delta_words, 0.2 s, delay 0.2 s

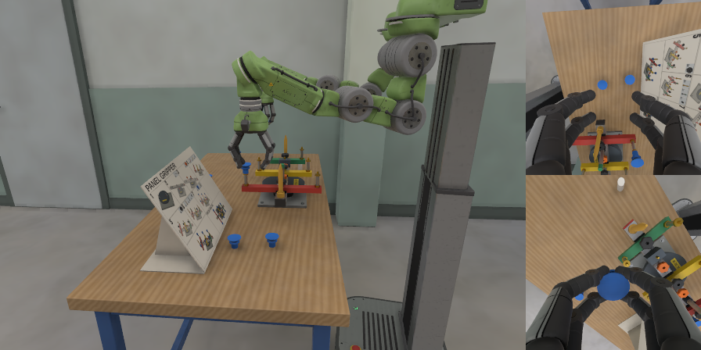R 1 285 1560, 0 100 0, 69 0 -72, 7, tips 19 -12 145, 18 10 144, -18 9 144, -18 -10 144. L -35 277 899, 0 100 1, -98 0 18, 51, tips 18 33 147, 18 -33 147, -18 -34 146, -18 34 147. Base. Camera 572, -1 33 94, 100 2 0

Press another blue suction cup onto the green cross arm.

R right 20 down 54 near 34 ccw 2 close 7t499507497i500490497m500491496r500509497 L right 2 up 1 near 1 tipaway 0 open 1t500500500i500500500m500500501r500500500
